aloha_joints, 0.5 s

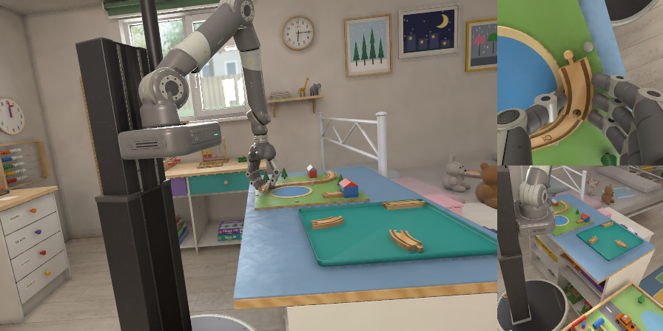R joints -55 44 16 121 -41 22 -76, 215 415 826, 0 0 -100, -99 16 0, 35, tips 0 -31 176, 30 24 178, 0 27 178, -30 24 177. Torso joints 825. Base. Camera 591 -783 1121, -34 92 -17, 94 33 -10
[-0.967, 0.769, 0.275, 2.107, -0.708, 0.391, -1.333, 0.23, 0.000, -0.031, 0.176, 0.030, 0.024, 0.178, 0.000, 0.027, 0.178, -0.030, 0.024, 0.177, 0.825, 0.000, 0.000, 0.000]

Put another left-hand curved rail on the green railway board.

[-0.979, 0.791, 0.259, 2.099, -0.714, 0.371, -1.317, 0.13, 0.000, -0.021, 0.173, 0.030, 0.019, 0.176, 0.000, 0.022, 0.176, -0.030, 0.019, 0.176, 0.825, 0.000, 0.000, 0.000]
